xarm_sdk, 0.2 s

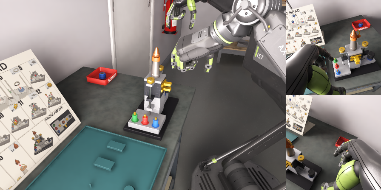R 367 -191 306, 17 37 -91, 92 -39 1, 47, tips 15 4 124, 15 89 125, 7 44 74, -9 40 65, -21 39 59. L 422 102 267, -17 -37 -91, -92 39 1, 47, tips 15 -5 125, 15 -89 126, 6 -43 74, -10 -40 66, -22 -39 60. Base. Camera 632 605 507, -13 -84 -53, -99 15 1
right.set_servo_cartesian([366.7, -190.6, 305.6, 179.1, -24.3, 67.6])
right.set_gripper_position(420)
right.move_thumb(15.0, 4.0, 124.0)
right.move_index(15.0, 89.1, 125.3)
right.move_middle(6.7, 43.9, 73.6)
right.move_ring(-9.5, 40.2, 65.4)
right.move_little(-21.0, 38.8, 59.4)
left.set_servo_cartesian([422.0, 101.9, 267.0, 179.3, -24.2, -112.4])
left.set_gripper_position(413)
left.move_thumb(15.1, -4.6, 124.7)
left.move_index(15.4, -89.3, 125.6)
left.move_middle(5.9, -43.2, 73.9)
left.move_ring(-9.7, -39.9, 66.1)
left.move_little(-21.5, -38.8, 59.9)
base.move(0.0, 0.0, 0.0)

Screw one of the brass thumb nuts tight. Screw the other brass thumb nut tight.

right.set_servo_cartesian([367.8, -190.7, 305.6, 179.4, -23.8, 67.6])
right.set_gripper_position(415)
right.move_thumb(15.0, 4.1, 123.8)
right.move_index(15.1, 88.8, 125.1)
right.move_middle(6.7, 43.9, 73.7)
right.move_ring(-9.5, 40.3, 65.5)
right.move_little(-20.8, 38.7, 59.4)
left.set_servo_cartesian([422.6, 102.6, 266.1, 178.9, -24.3, -112.6])
left.set_gripper_position(409)
left.move_thumb(15.0, -4.7, 124.8)
left.move_index(15.5, -89.5, 125.6)
left.move_middle(5.8, -43.2, 73.4)
left.move_ring(-9.7, -39.7, 66.3)
left.move_little(-21.4, -38.8, 60.0)
base.move(-0.1, 0.0, 0.0)
